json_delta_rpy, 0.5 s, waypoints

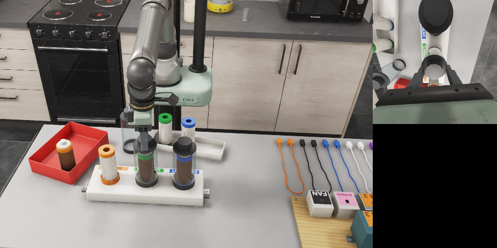R 652 6 212, 0 0 -100, 99 13 0, 55. Base. Camera 1514 161 911, -81 -3 -59, -5 100 2

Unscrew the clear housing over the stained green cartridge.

{"arm": {"position": {"x": -0.7, "y": 0.4, "z": -0.6}, "rotation": {"roll": -0.1, "pitch": 0.2, "yaw": -63.0}}}
